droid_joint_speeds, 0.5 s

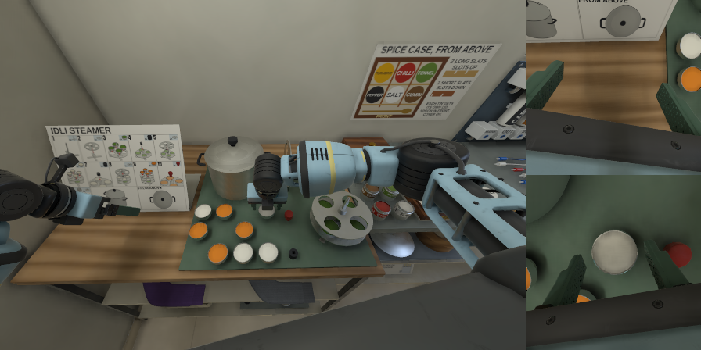R joints 100 26 -99 96 65 -77 87, 521 -106 59, 23 -5 -97, -20 -98 0, 70. L joints 52 47 -20 113 56 -89 9, 530 304 163, 46 -22 -86, -43 -90 0, 110. Torso joints 454. Base. Head -12 45. Camera 164 -17 572, 69 -15 -71, -21 -98 0

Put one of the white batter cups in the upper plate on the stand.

[-0.03, -0.02, -0.05, -0.05, -0.03, 0.07, 0.00, 0.37, 0.00, 0.00, 0.00, 0.00, 0.00, 0.00, 0.00, 0.00, 0.001, 0.000, 0.000, 0.000, 0.00, 0.00]
